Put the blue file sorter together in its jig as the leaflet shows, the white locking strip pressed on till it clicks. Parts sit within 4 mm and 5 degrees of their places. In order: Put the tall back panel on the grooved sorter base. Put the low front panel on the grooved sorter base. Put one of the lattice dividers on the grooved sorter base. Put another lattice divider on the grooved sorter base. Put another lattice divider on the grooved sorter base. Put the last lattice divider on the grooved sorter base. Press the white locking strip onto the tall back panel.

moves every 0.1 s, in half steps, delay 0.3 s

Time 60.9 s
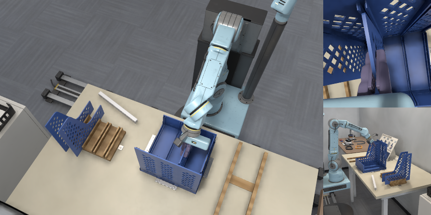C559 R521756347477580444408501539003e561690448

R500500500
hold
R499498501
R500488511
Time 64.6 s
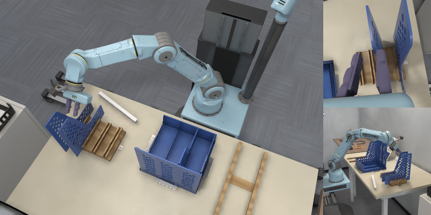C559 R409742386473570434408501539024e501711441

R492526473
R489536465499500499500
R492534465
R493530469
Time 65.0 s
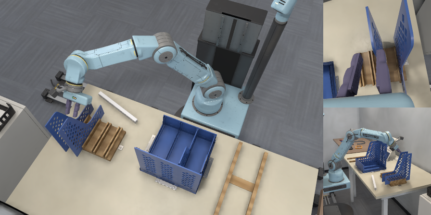C559 R408744384473570434408502540024e500711440

R495522479
R497512489
hold
hold
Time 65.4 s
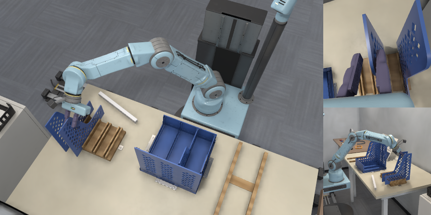C559 R406751377473570434408502540024e497715436

hold
R500500500500500500476
hold
hold
hold
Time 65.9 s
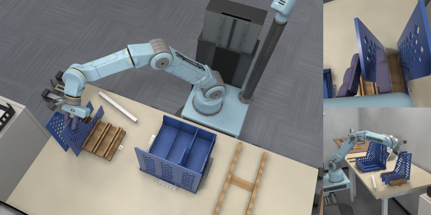C559 R406752376473570434408502540024e497715436

hold
hold
hold
hold
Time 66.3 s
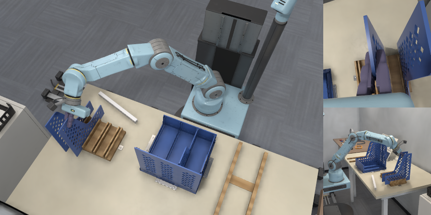C559 R406752376473570434408502540004e497715436

R500494506
R505482513
R511462524
R521444533
R535434533
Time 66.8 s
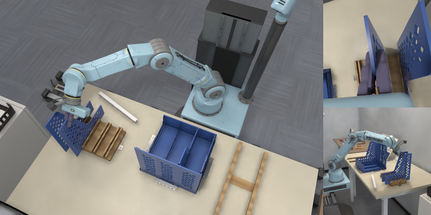C559 R406751376473570434408502540003e497715436

R556436522
R573442510
R586446501501500501500
R592450495
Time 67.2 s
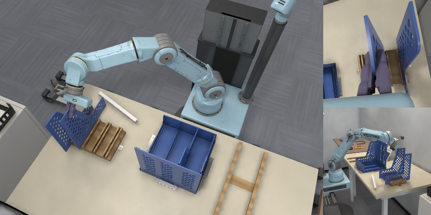C559 R411741382473570434408502540003e502710439

R596450494
R595450495
R593450494
R595450493
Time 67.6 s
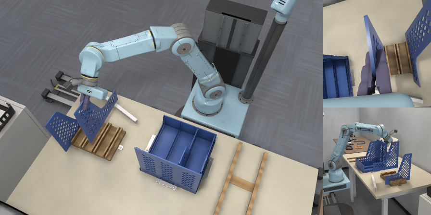C559 R428729383472570434408501540003e519700442

R595448493
R592450490501500501500
R592450487
R590450480
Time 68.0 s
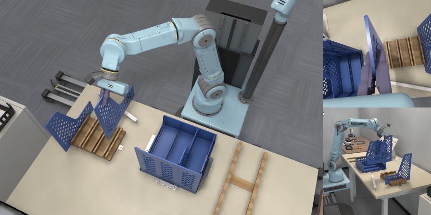C559 R449718382472570434408501540003e538693446

R585450473
R582448462
R579448456
R578450449
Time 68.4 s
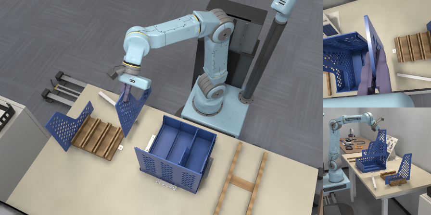C559 R472706378472570434408501540003e556690451

R575450444
R569454441
R560464441
R545480449
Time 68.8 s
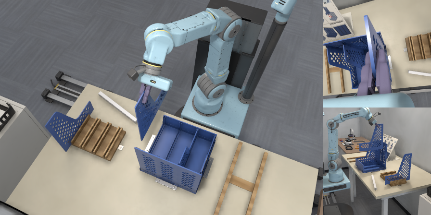C559 R489695368472570434408501540003e560690451

R528494458
R513502474
hold
R501500499
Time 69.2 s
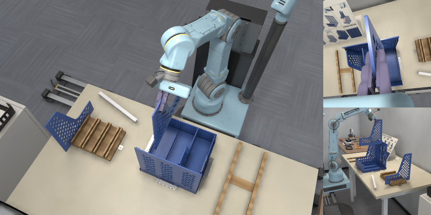C559 R500689358472570434408501540003e558690449

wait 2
R499500499
R500504494500500503500
R500506492
R500508494
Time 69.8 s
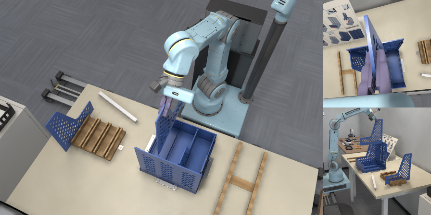C559 R502689354472570434408501540003e557690447

R497510497
R499512499
R500512500
R500510500
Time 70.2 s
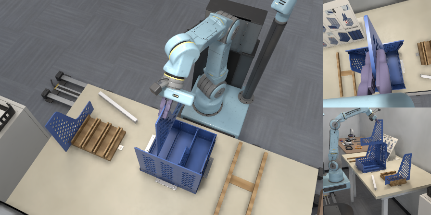C559 R501690353471570434408500540003e557690447

R501510501
R501506501
hold
R500500500
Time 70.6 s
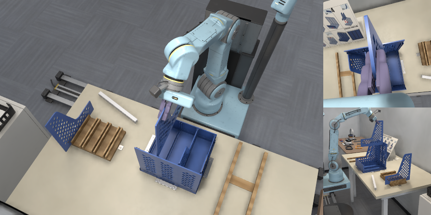C559 R501693353471570434408500540003e557690448

R500500500500498500500
hold
hold
R501518501
R501540501
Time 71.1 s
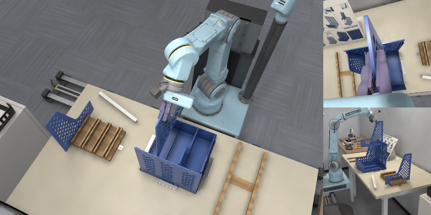C559 R501694353472570434408500539003e558690448

R500566503
R502588504
R503600506e527500512
R503598506
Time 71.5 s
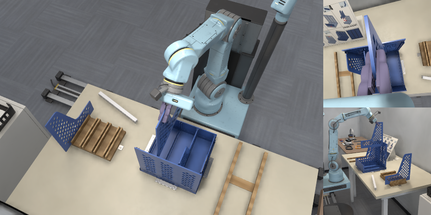C559 R501698353472569434408500539003e559690449

R502594504
R504584504
R503562503
R503538503
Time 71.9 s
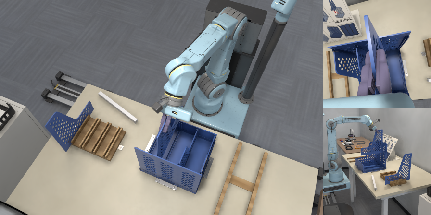C559 R501718354472569434408500539003e565690452

R501518501
hold
hold
hold
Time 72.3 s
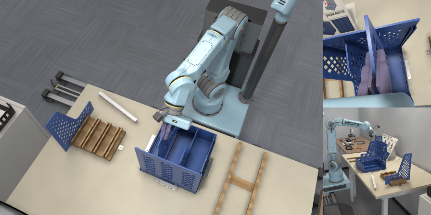C559 R502732354472569434408500539003e565690453

R499504499
R497508497501500499500
R497512497
R500512500
R501514501
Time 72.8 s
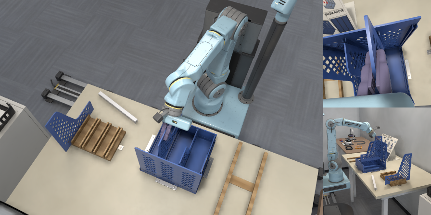C559 R502733354472569434408500539003e565690452

R500514500
hold
hold
hold
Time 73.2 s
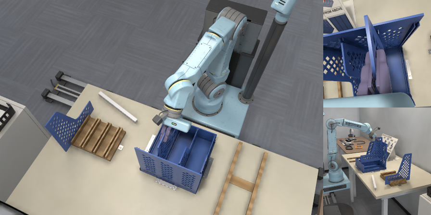C559 R501736354472570434408500539003e564690452

R501510501
R500524503
R500538503
R500546503
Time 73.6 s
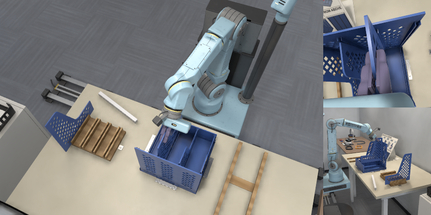C559 R501737354472570434408500539003e564690452

R503546503
R501542501
R500536503
R500530503
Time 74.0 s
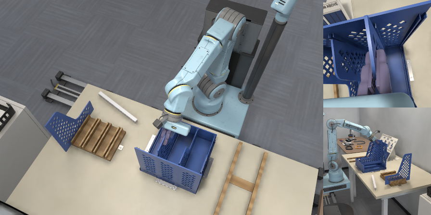C559 R501745354472570434408500539003e563690451

R501522501
R500516500
R500508500
hold
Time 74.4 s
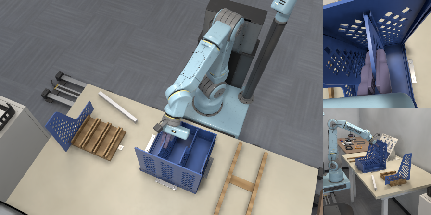C559 R501753354472570434408500539003e561690450

R501500501
hold
R500500500499500499518
hold
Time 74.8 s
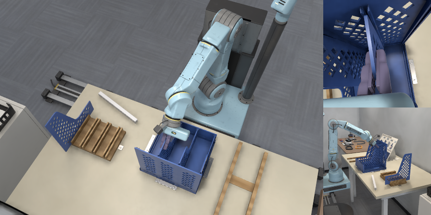C559 R502755354472570434408500539003e560690450

hold
hold
hold
R499498501
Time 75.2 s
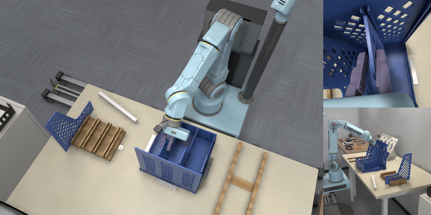C559 R502755354472570434408501539022e560690450

R499496507
R503482520
R508466532
R506454541
R496452543
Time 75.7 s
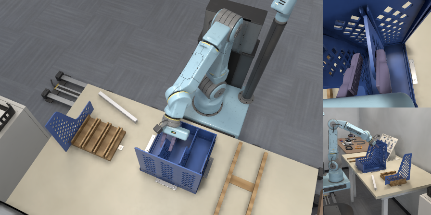C559 R501755355472570434408501539024e560690450

R463452539
R430452533499500501500
R409454530497500500500
R408456529497500500500
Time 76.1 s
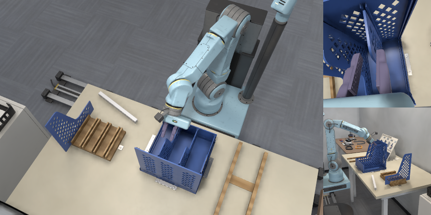C559 R502744364472569434408501539024e569690456

R403462527497500500500
R399464529496502502500
R399472529
R399480529497500500500
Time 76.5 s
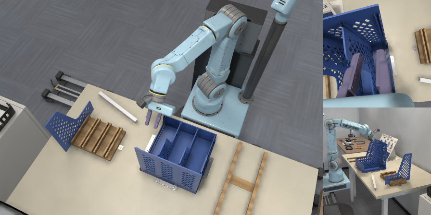C559 R482734371472568432408501539024e560690453

R395488530496500502500
R394494532
R396500532496500502500
R395506530496500502500
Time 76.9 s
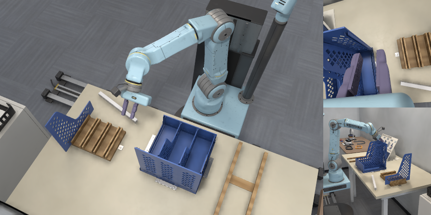C559 R463729377472567431408502539024e550691449

R394512532
R395516530496500502500
R398520530
R398524530496502502500e410544503
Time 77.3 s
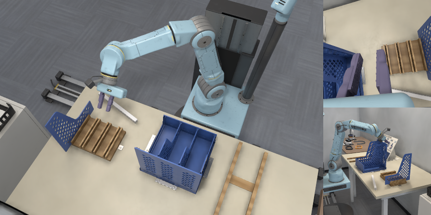C559 R441729384471565429408502539024e533695444

R398528530496502502500
R398530530
R409532519496500502500
R423534510
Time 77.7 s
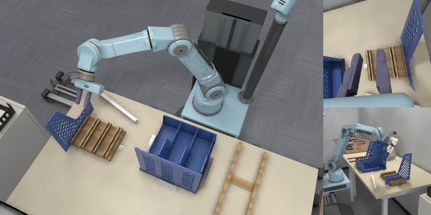C559 R418733390471563428408502539024e513703442

R452528493
R477522481
R494512483
hold
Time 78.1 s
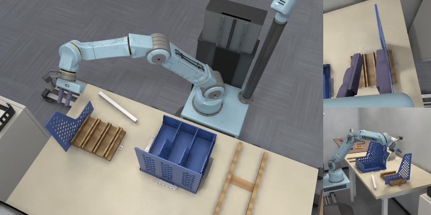C559 R398740395470561427408503539024e494716443

hold
hold
R495510485
R490522469500500503500
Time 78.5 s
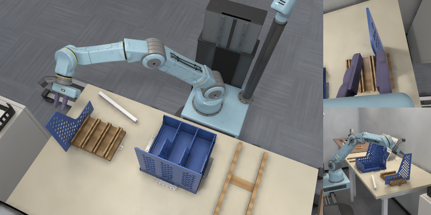C559 R395743392470561427408502540024e491719441

R487532461
R489530462
R490526466
R493520475
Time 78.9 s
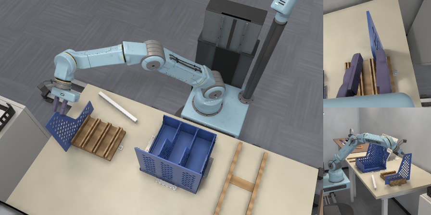C559 R394746388469561427408501540024e490721440

hold
R498504496
hold
hold
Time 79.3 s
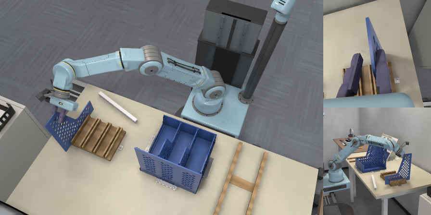C559 R392751381469561427408501540024e487724436

hold
hold
R500500500500500500476
hold
